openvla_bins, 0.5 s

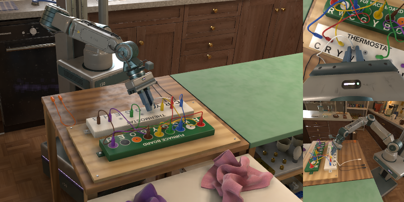R -3 22 1422, 39 92 10, -64 35 -68, 13. Base. Camera 770, 5 -87 -49

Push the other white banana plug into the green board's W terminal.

120 108 126 130 128 130 50 128 128 128
